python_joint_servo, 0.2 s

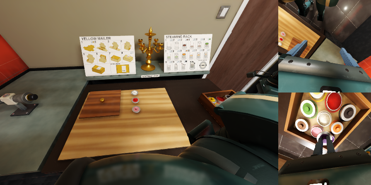R joints 94 127 -89 85 -92 93 -66, 88 -704 120, 1 1 -100, 39 -92 0, 14. L joints 4 136 39 113 151 -100 45, 263 235 419, 0 0 -100, 0 100 0, 110. Torso joints 328. Base. Head -30 42. Camera 102 -42 482, 64 -37 -67, -50 -87 0
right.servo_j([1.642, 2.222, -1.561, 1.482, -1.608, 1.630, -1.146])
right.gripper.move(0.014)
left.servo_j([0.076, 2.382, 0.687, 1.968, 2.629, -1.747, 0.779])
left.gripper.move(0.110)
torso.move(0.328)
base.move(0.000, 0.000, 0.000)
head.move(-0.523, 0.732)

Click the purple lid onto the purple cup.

right.servo_j([1.671, 2.232, -1.618, 1.375, -1.635, 1.587, -1.270])
right.gripper.move(0.000)
left.servo_j([0.075, 2.379, 0.684, 1.977, 2.625, -1.739, 0.781])
torso.move(0.331)
head.move(-0.520, 0.732)
